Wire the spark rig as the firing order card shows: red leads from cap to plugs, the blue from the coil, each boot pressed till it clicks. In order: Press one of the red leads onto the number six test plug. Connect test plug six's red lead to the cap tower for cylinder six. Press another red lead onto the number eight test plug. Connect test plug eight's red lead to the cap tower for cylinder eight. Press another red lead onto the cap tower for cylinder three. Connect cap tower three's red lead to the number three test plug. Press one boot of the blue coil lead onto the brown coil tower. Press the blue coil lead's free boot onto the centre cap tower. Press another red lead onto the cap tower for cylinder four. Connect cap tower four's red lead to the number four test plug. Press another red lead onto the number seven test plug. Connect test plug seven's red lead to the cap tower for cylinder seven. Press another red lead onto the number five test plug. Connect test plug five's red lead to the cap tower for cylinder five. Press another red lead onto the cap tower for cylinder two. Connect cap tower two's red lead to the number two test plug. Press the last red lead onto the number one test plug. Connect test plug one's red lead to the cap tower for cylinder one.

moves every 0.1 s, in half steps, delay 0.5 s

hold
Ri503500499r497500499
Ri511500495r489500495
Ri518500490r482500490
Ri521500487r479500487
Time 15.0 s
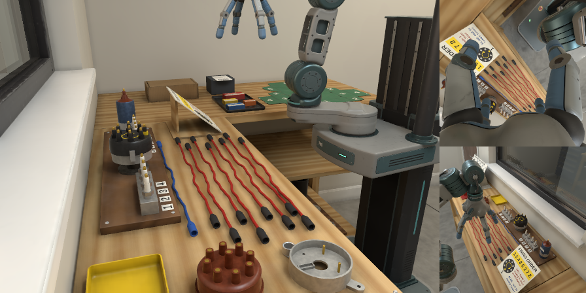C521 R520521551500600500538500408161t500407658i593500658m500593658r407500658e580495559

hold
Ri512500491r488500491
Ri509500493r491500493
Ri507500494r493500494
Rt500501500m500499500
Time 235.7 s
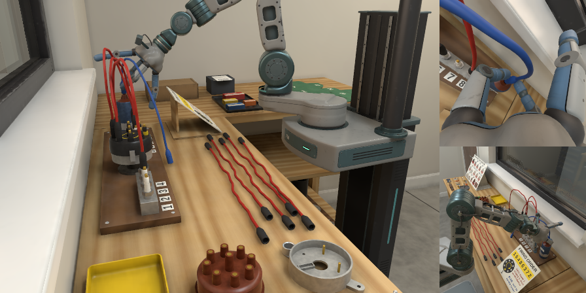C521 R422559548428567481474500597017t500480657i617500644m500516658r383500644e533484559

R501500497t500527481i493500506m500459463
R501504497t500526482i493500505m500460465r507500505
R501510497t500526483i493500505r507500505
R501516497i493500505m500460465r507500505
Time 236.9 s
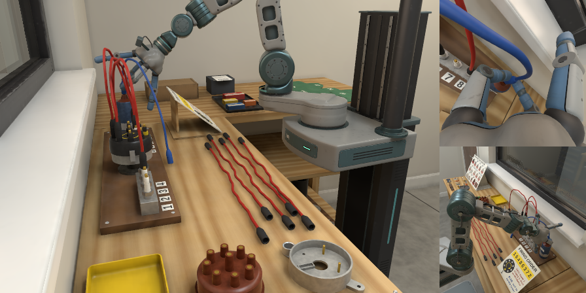C521 R421560548427566481474499597008t500484655i608500651m500511656r392500650e532484559

hold
R503524496
R501512497501500497500
R500502500t500520488i499500500m500467475
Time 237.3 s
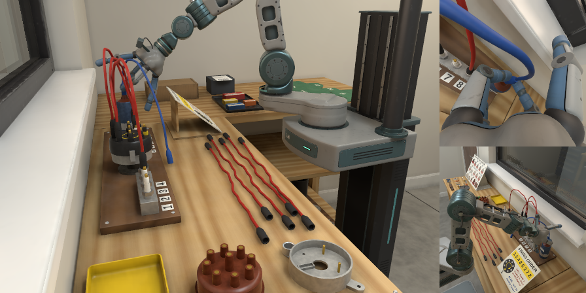C521 R421561548427565481474499597008t500485654i602500654m500511656r399500654e532484559

R500500500500500500500t500507496m500488493
Rt500499500i501500500m500501500
Rt500498500i501500500m500502500
hold
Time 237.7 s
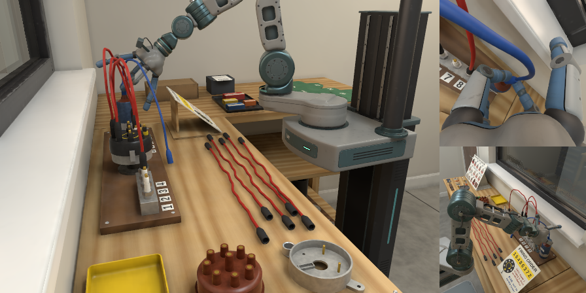C521 R421561548427565481474499597008t500485654i599500655m500511657r403500656e532484559

hold
hold
Rm500499499
hold
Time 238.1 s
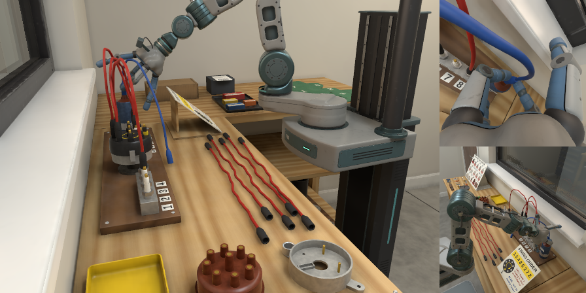C521 R421561548427565481474499597011t500484655i598500655m500513657r403500656e532484559

hold
R499488498501500493500
R498472496504500485500
R507458497508500479500
R521452501510500475500t500502500
R540450510514498473500t500503500i506500497m500504500r493500497
R556452515517496470500t500500502i514500492m500505501r485500491
R565452520518496467500t500498502i515500491m500505501r484500490
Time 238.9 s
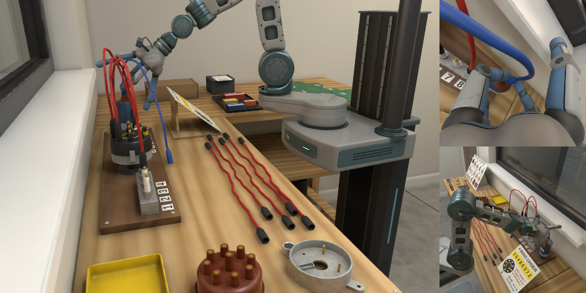C521 R421560548428567481474499597014t500482655i599500656m500515657r403500656e532484559

R568452521518496467500t500494502i513500491m500505501r486500490
R568454521513498467500i509500493r488500491
R569452520509502467500i508500494m500503500r491500493
R569454520504506467500i507500494r494500495e494502512
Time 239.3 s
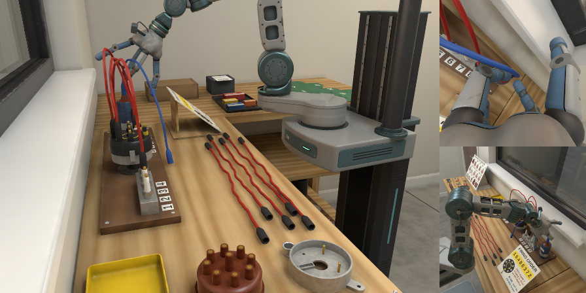C521 R426551549441579486473497596012t500484655i600500655m500515656r401500655e535484556

R567454519501508469500t500499500i505500495r496500497e488502535
R551462524500506478500e485506561
R530478521501504488500e492510571
R520494506i501500499e504512560
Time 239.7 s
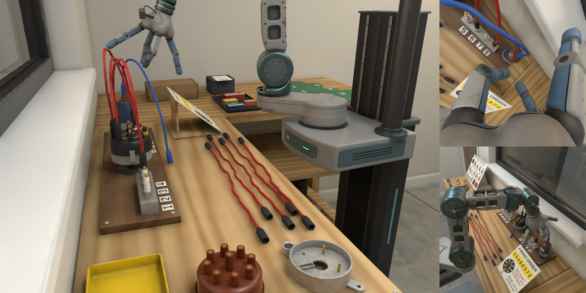C521 R441541553461592495470493595023t500479657i616500645m500521658r383500644e538483555

R520498495498500496500e511510532
R517496494e512506512
R516494497
R513490500499500498500
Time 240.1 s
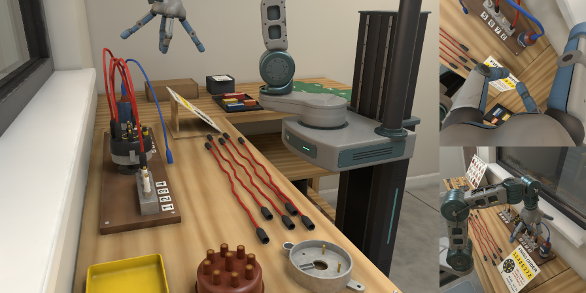C521 R455531557479598498473497596026t500478657i623500639m500522657r376500639e537484561

R516488501
R514490502
R514490502499500498500
R514490502
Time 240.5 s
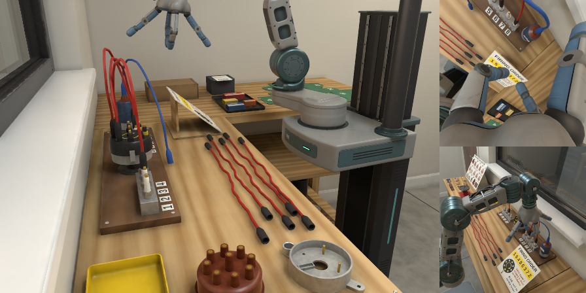C521 R458529558482598498474497596026t500477657i624500638m500522657r376500638e538486569

R514490502501500497500
R514490502
R518496491501498497500
R526512466500490496500
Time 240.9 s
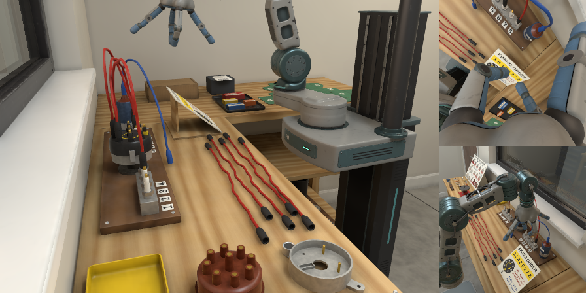C521 R461527558483598497474498596026t500477657i624500638m500522657r376500638e541485570

R530528441502480495500
R525542428504470494500
R519546429504464494500
R515542435504464494500e500494471
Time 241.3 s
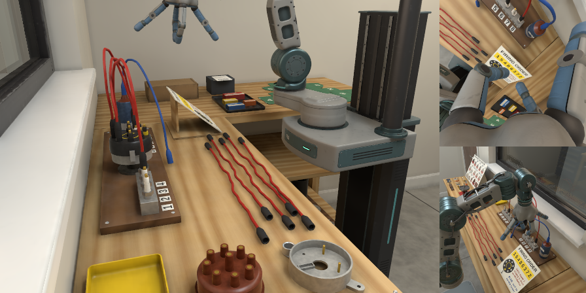C521 R465525559484599497474498596026t500477657i624500638m500522657r376500638e542485570

R514538442505466496500e502492463
R513540439505462496500e499496470
R515544435505454497500
R517546434504446498500
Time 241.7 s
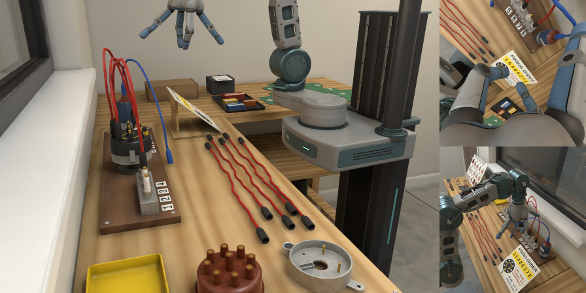C521 R470530548488599497461498592026t500477657i624500638m500522657r376500638e545484569

R516546432504442498500
R515544435502442499500
R515542438501440502500
R514538442501440502500
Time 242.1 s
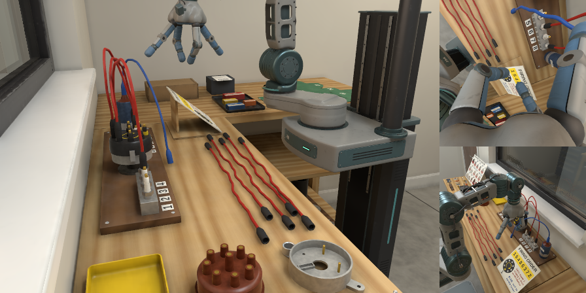C521 R473539535493600497437497578026t500477657i624500638m500522657r376500638e545483563

R514536445501442502500
R513536447502442504500
R512534452500442504500
R512532452500442504500
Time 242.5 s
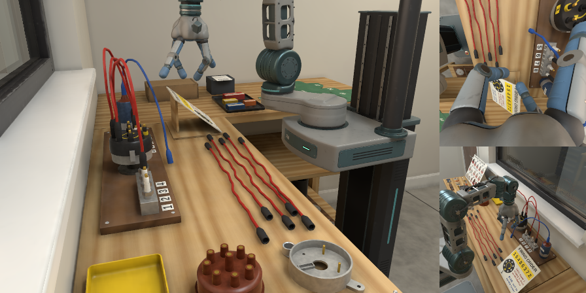C521 R477549521495600498411496546026t500477657i624500638m500522657r376500638e542483559

R511532453500442504500
R512532455501440506500
R511530457501440506500
R511528459501442506500
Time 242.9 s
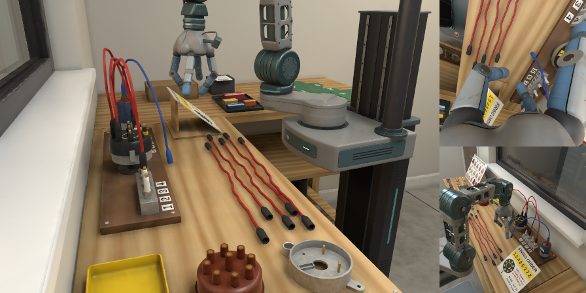C521 R480557509494600497400494503026t500477657i624500638m500522657r376500638e539483555

R510528460499442507500
R510528460499442507500
R511526462500442509500
R509526463500444509500
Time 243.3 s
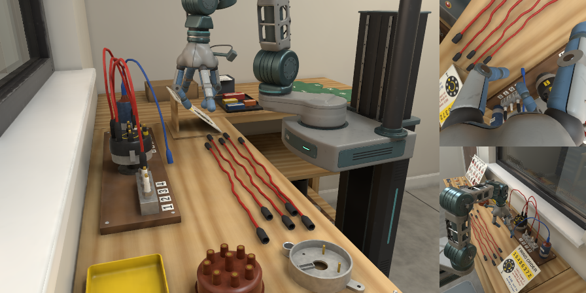C521 R482564499492600495409491460026t500477657i624500638m500522657r376500638e537484552

R510524464500446509500
R508522470500450509500
R508518474502456508500
R507516477502462508500
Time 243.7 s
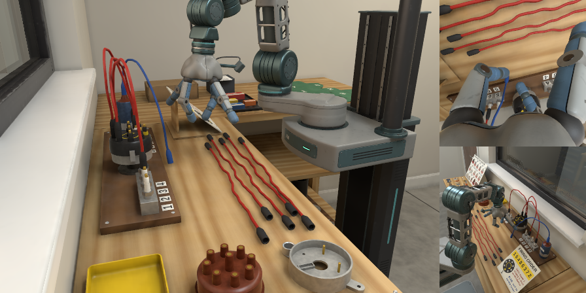C521 R484570490490599491435487425026t500477657i624500638m500522657r376500638e535484548

R505516478499464507500
R505514478499462507500
R506514480502462508500
R505512482501472506500
